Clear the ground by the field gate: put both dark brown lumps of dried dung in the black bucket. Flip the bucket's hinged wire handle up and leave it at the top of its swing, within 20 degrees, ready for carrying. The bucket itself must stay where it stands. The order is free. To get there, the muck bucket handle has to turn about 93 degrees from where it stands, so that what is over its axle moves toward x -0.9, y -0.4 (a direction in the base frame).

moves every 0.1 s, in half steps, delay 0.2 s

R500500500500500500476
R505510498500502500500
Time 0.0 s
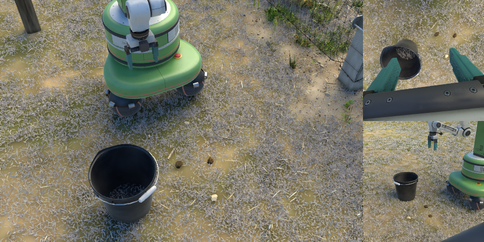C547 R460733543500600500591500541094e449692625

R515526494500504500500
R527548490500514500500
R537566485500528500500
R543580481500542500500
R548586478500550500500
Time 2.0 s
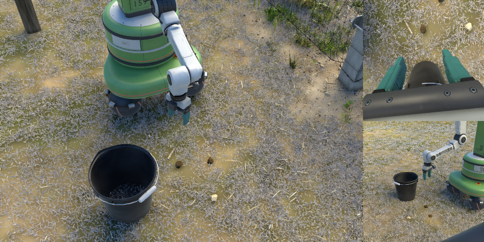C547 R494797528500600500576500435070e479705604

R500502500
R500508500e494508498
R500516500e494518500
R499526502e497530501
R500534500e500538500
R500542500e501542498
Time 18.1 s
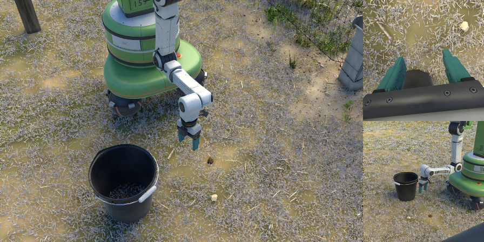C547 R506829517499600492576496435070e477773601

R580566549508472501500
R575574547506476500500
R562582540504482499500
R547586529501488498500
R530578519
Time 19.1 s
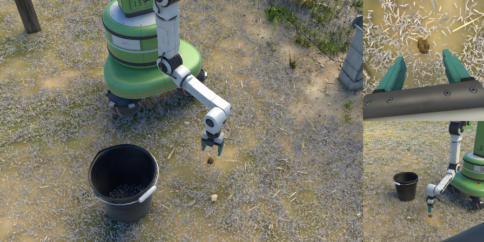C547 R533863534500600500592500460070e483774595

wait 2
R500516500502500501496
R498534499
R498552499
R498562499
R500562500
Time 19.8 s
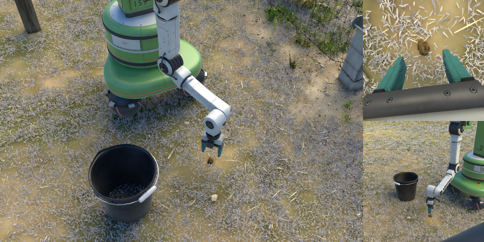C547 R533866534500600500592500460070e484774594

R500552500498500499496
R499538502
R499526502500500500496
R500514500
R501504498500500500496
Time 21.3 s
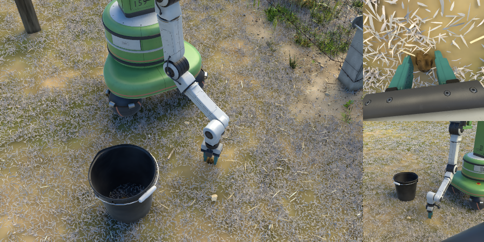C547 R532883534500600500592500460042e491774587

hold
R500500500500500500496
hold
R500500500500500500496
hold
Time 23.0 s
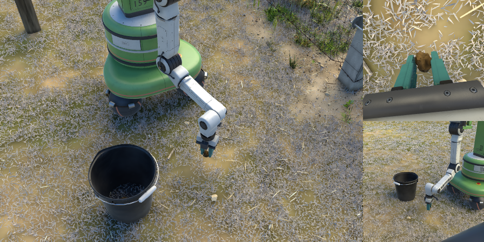C547 R525861529500600499590499456030e481774597

R429422454496534499500
R428422456496534499500
R428422456496534501500
R428422456496534501500
R429422454496534499500
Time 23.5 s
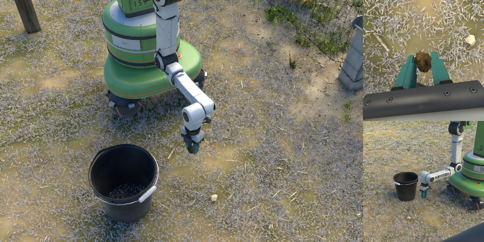C547 R507840518500600496574497432030e479773600

R429422454494532498500
R429424454494532498500
R427428454497534497500
R423432452497534497500
R417440452495534496500
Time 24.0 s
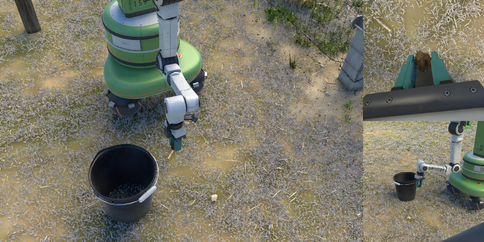C547 R488819507500600491550492414030e482774595

R411450450494534498500
R408462449494532498500
R404472448495532496500
R402482447495532496500
R401490449497530497500
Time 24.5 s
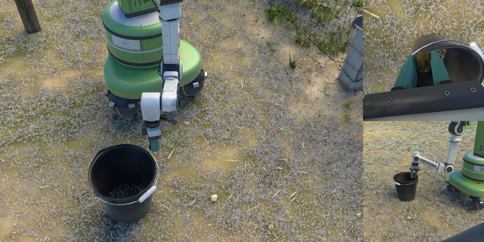C547 R466805494500599487521487403030e486773579

R402498452496522499500
R410500454496516499500e493474423
R431500466
R455500476
R477502488
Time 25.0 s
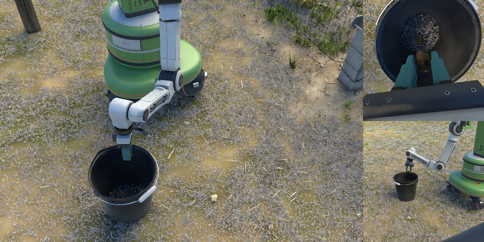C547 R440802481500599484497484401030e485768558

R493500496500500500500
hold
R502500501
hold
hold
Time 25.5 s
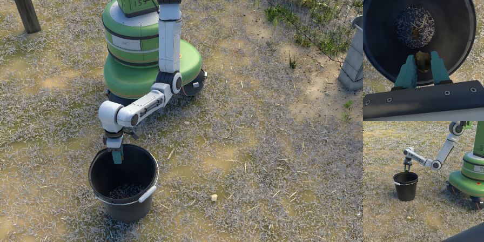C547 R434802478500599484496484401030e483766552

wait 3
R504516501500502500500
R508536503501504498500
R511560504499510496500
R511578504498516493500
R513596505498520489500
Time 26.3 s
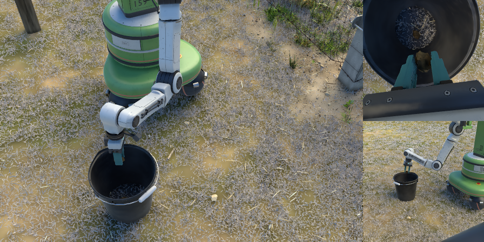C547 R435806478500599484495484401030e484766554

R514606503498522487500
R513610505499524489500
R509610505499522489500
R506610502498512493500
R504610501
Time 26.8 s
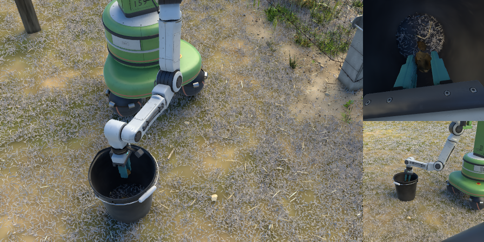C547 R438831479507598483476485404030e484768557

R502608501
R500604500
R501590498
R500574500
R500554500
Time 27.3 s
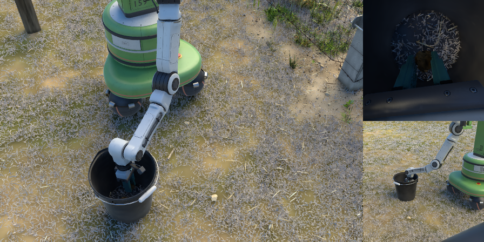C547 R439861480509598482470485406030e480764549

R500536500500500500520
R500518500
hold
hold
hold
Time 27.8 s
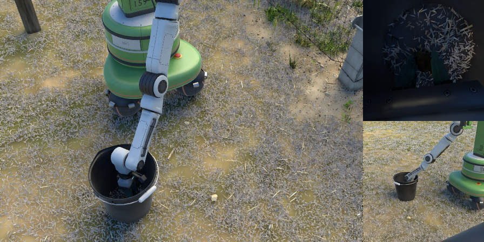C547 R439874479509598481470485406030e468754536

hold
hold
hold
hold
hold
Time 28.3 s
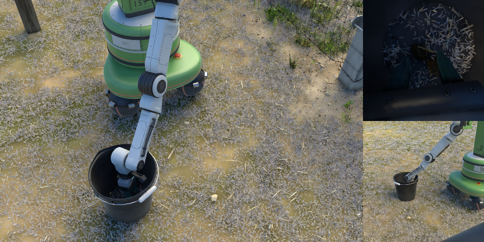C547 R439874479509598481470485406050e468754536

R501486498
R501468498
R499446504
R499428504
R499412502
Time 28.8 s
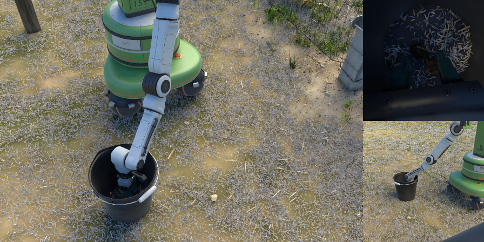C547 R439871479509598482470485406050e473758540

R500398500
R501388498
R500388500502500501520
R500390500503488510500
R497394501506474519500
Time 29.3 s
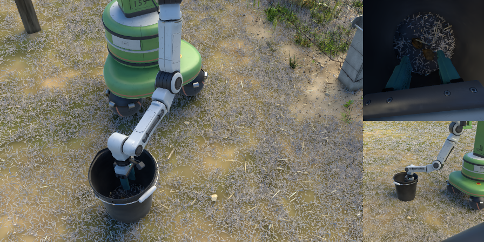C547 R439847480508598481470485406050e484767555

R498398499512462527500
R499406497516456533500
R510414491517452536500
R521420482520450534500
R538436471524452534500
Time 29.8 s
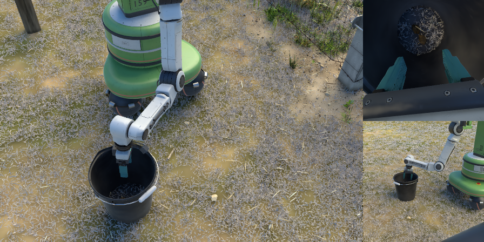C547 R439820480493599489497489401070e487768558

R552454461527452533500
R562474456529454531500
R565488453532454530500
R568498451535456527500
R568502451536456525500
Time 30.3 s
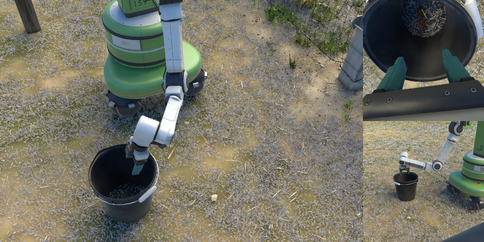C547 R449805472466594501539516409070e492764550

R568512451533462522500
R568522451530468519500
R550530464521478513500
R527534482511490506500
R510528495
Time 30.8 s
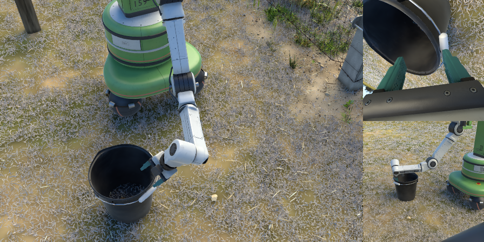C547 R467807459444582513560551439070e500754534

hold
hold
R500502500
hold
hold
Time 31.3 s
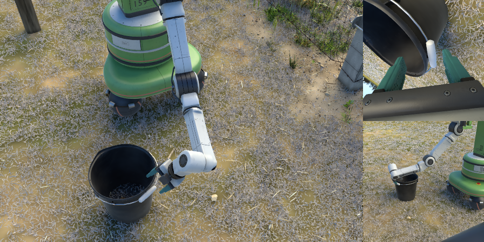C547 R470812456441580514561555444070e502749530

R491510501
R480526504
R470540507
R466548507
R466546507
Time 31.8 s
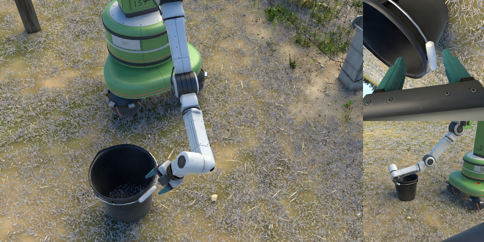C547 R469815457441580514561555444070e501749529

R470540509
R477528511
R485518512
R492502506
R497486501
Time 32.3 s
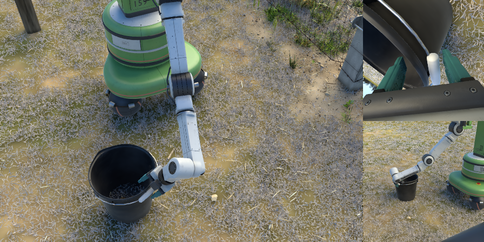C547 R461826459441580514561555444070e497749528

R501474498
R502472501
R500472500
R500470500
R499466502496500499500
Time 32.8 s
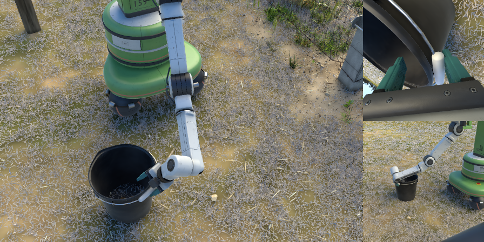C547 R460822459441580514562555444070e496751531

R497462503494500498500
R494456506493500496500
R489450507493498496500
R486448510493498496500
R483450513493500496500
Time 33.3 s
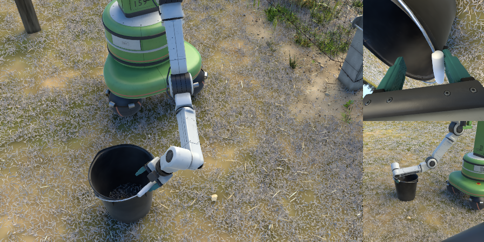C547 R459813460443581511563552442070e496756536

R478448520489500494500
R473446524486498493500
R465450528480496489500
R462456531474496485500
R456462536467498480500
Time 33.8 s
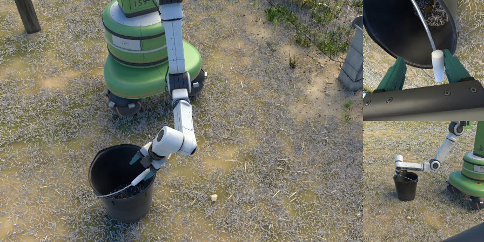C547 R454799464448585502567542439070e494762545

R453468539464498481500
R453476539466498482500
R453484537468498483500
R456490536472500484500
R462494531475502487500
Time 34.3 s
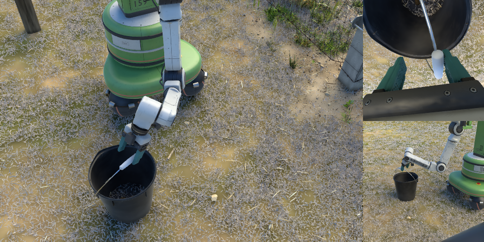C547 R443790474462589475573512433070e488769562

R471498524480500489500
R476500519484500492500
R485500512
R494500504496500499500
hold
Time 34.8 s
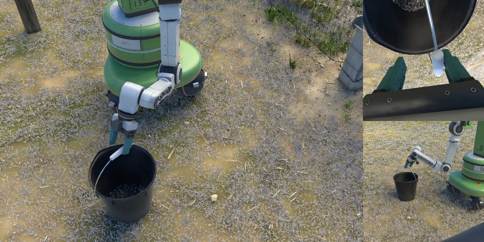C547 R434789481473585456574489433070e484773576

hold
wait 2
R506494496500500500524
R511488493
R517472500
R521458512
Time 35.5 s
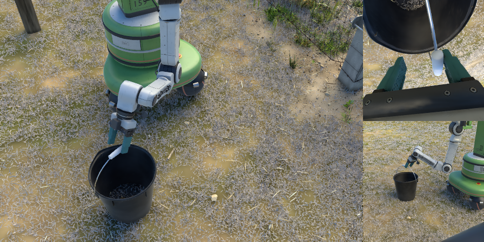C547 R434788481473585454573487433070e484773577

R524444521
R524438529
R522434533
R521436532
R516450527
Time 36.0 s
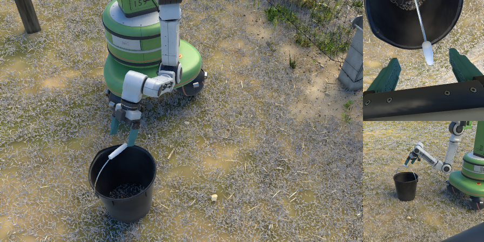C547 R439777485473585454573487433094e484773576

R511466518
R506482508
hold
hold
hold
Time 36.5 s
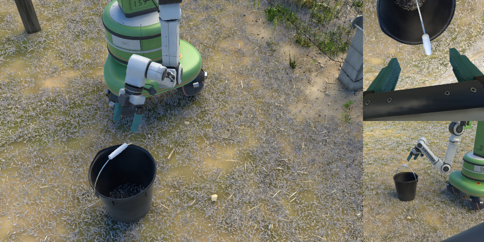C547 R443766491473585454573487433094e485772574

hold
hold
R497500501
hold
R498498499
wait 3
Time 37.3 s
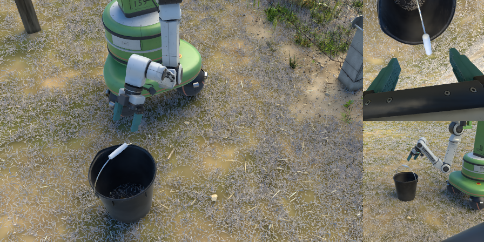C547 R443765491473585454573487433094e485772573

hold
hold
hold
hold
hold
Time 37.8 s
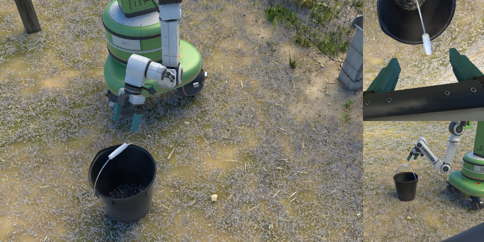C547 R443765491473585454573487433094e485772573

hold
hold
hold
hold
hold
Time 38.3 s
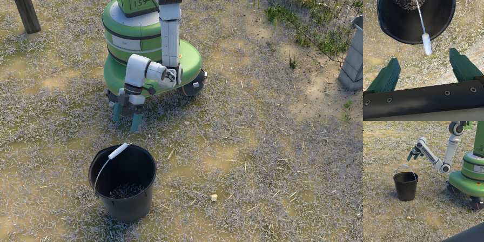C547 R443765491473585454573487433094e485772573

done
